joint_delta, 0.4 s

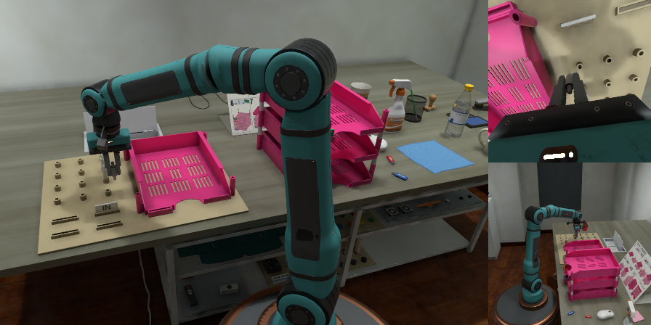R joints -37 4 108 0 68 44, 554 371 92, 0 0 -100, 12 99 0, 14. Camera -483 514 734, 75 -41 -52, -46 -89 4

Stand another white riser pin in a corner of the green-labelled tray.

R563409534499559437486
